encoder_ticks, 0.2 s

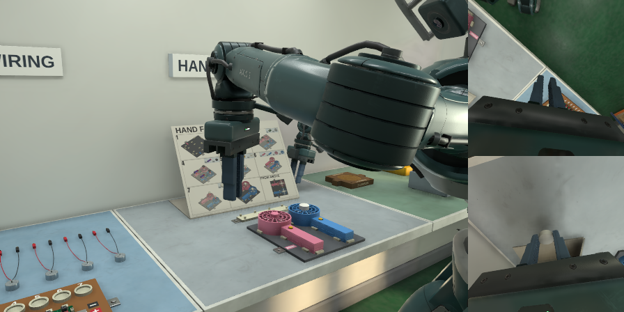R joints 89 64 -111 69 -69 62 118, 509 -458 43, 12 21 -97, -87 50 0, 28. L joints 108 73 -94 117 100 -99 44, 380 328 233, 1 0 -100, 0 100 0, 12. Torso joints 384. Base. Camera 120 847 417, 44 -88 -21, -89 -45 1
3058,2780,785,2838,1262,2751,3389,28,3274,2883,976,3380,3187,924,2550,12,384,0,0,2048

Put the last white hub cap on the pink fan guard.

3129,2826,797,2920,1226,2814,3447,24,3274,2884,976,3380,3187,924,2550,12,384,0,0,2048
